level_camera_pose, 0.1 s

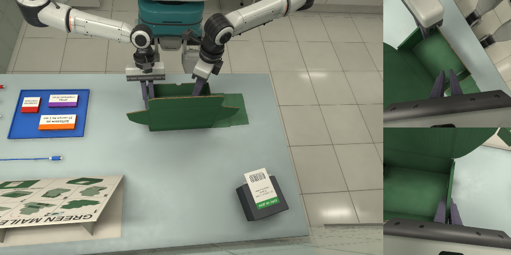R -96 759 428, 4 90 -42, -99 0 -10, 9. L 80 675 447, -11 99 -9, 38 13 92, 15. Base. Camera 781, 8 91 41, 100 -9 0
R476690357504590458401500490009 L520669362489599491538513592015 B500500500

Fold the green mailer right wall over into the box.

R476690357504591458401500490006 L514669361484598489551518584011
